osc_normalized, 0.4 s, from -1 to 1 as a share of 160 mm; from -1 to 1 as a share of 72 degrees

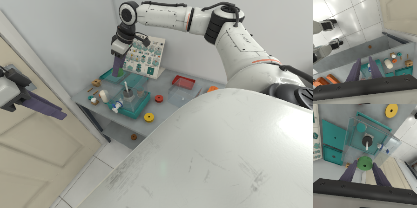R 605 -311 251, 37 22 -90, -52 85 -1, 57. L 525 -13 260, 0 -26 -97, 100 3 0, 30. Base. Head -49 49. Camera 121 -59 568, 44 -50 -75, -75 -66 0

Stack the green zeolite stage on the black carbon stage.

[-0.048, -0.029, -0.051, 0.000, 0.005, 0.000, 0.20, 0.000, 0.000, 0.000, 0.000, 0.000, 0.000, 0.53, 0.000, 0.000, 0.000, 0.000, 0.000]
